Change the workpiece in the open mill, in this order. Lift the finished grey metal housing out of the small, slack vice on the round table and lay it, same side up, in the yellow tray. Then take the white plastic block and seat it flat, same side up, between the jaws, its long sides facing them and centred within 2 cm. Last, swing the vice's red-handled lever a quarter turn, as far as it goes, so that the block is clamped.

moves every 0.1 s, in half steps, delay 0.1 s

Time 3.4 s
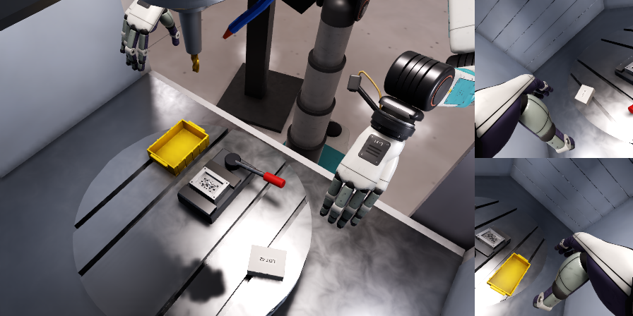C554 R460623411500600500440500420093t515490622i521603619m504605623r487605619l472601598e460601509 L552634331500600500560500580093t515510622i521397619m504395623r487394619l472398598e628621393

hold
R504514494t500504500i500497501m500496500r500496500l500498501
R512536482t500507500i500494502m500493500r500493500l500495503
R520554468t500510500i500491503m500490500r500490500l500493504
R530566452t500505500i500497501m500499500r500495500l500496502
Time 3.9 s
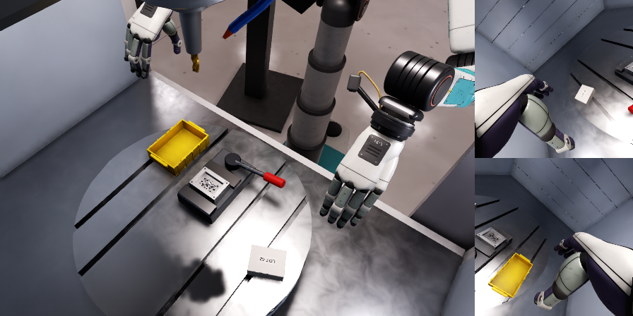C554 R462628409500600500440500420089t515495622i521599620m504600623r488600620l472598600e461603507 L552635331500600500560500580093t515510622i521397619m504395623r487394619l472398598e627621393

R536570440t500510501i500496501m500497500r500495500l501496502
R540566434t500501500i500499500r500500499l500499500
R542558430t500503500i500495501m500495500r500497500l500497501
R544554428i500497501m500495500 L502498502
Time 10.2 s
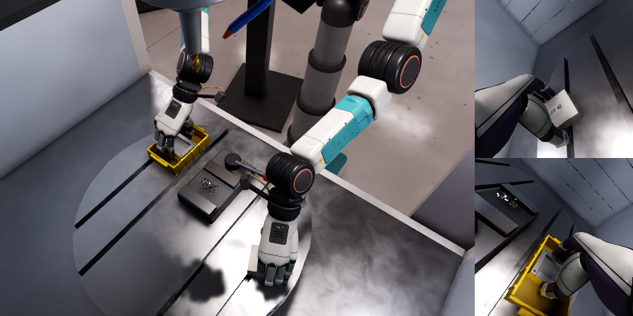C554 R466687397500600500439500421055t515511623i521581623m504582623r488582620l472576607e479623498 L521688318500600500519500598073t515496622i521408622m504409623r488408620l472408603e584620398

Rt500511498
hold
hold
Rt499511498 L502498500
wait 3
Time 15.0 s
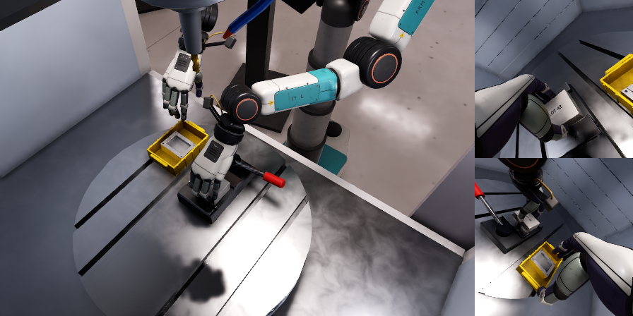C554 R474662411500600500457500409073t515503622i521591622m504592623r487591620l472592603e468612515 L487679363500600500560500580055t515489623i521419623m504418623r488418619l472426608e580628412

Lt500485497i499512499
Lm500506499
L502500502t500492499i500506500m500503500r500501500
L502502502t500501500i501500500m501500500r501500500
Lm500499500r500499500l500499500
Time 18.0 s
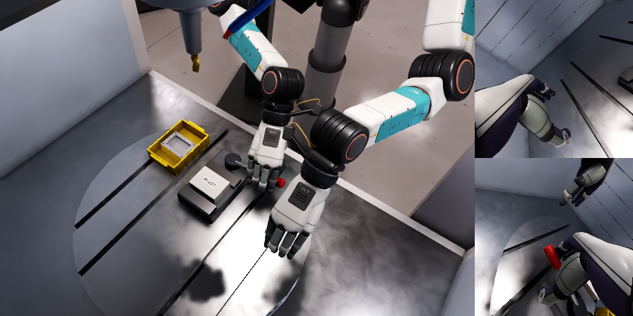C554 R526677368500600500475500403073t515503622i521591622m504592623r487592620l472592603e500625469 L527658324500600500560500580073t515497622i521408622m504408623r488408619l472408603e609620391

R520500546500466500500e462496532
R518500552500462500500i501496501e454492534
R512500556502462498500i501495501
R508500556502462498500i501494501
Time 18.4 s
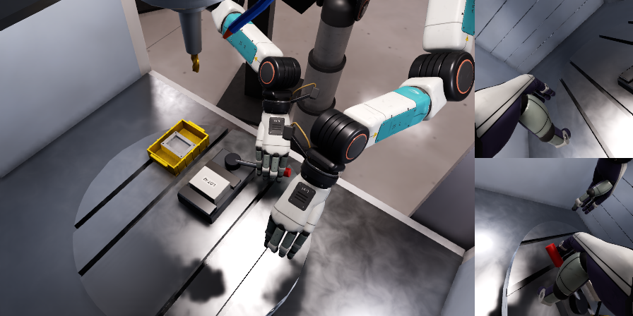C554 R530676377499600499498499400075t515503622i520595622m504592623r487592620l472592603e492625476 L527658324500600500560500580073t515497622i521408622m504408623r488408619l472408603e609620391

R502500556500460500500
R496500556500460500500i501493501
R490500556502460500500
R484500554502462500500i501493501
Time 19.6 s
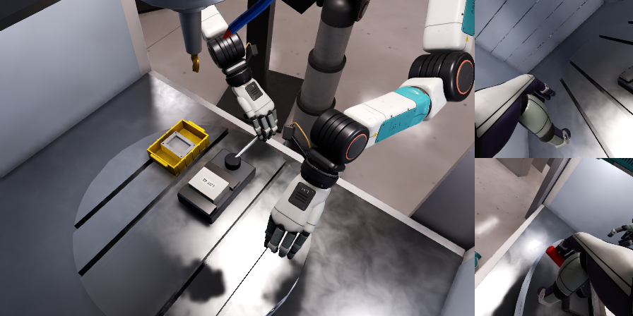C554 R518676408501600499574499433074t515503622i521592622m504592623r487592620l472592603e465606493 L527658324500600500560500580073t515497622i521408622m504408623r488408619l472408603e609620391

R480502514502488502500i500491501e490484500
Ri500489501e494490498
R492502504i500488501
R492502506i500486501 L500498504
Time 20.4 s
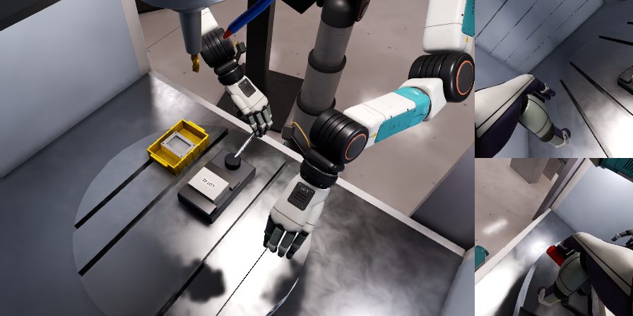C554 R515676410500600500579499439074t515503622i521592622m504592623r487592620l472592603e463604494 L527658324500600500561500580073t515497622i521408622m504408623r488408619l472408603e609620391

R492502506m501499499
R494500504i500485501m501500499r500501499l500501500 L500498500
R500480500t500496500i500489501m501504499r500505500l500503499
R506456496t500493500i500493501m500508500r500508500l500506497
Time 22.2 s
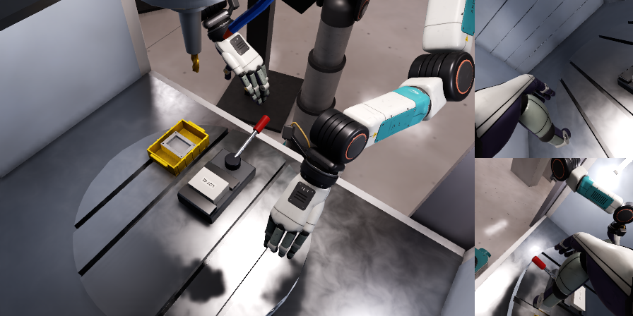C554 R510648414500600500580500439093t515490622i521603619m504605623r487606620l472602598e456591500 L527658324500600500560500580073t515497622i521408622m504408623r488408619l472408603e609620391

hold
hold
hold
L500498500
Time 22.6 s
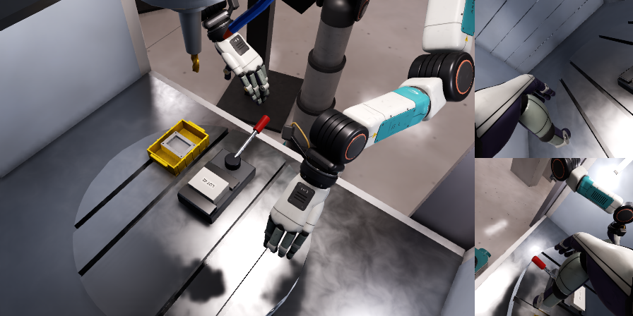C554 R510648414500600500580500439093t515490622i521603619m504605623r487606620l472602598e456591500 L527658324500600500560500580073t515497622i521408622m504408623r488408619l472408603e609620391

R500500500
R502500502 L502498502
hold
hold
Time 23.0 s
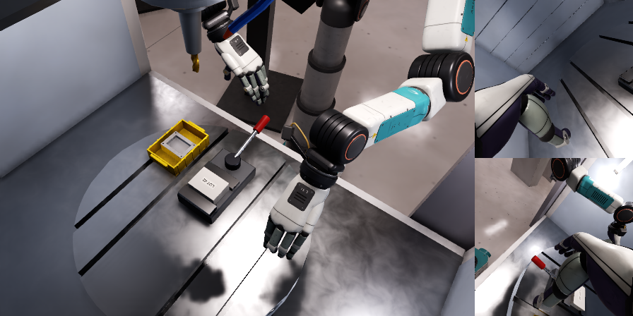C554 R510648414500600500580500440093t515490622i521603619m504605623r487606620l472602598e456591499 L527658324500600500560500580073t515497622i521408622m504408623r488408619l472408603e609620390

R500498502
hold
L498500500
hold
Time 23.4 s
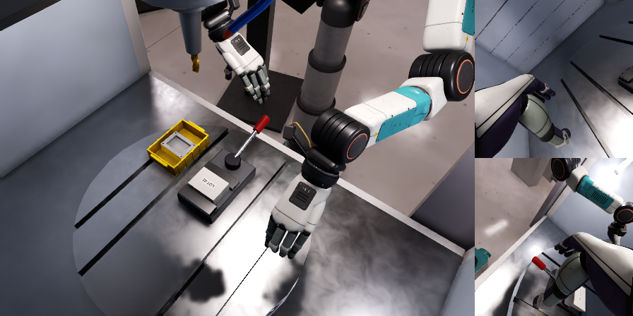C554 R510648414500600500580500440093t515490622i521603619m504605623r487606620l472602598e456591499 L527658324500600500560500580073t515497622i521408622m504408623r488408619l472408603e609620391

L500498502
hold
hold
R500500498 L502500498
hold
R502498498 L504500498
hold
R500500502 L500498502
R500500502
hold
L500500500
done
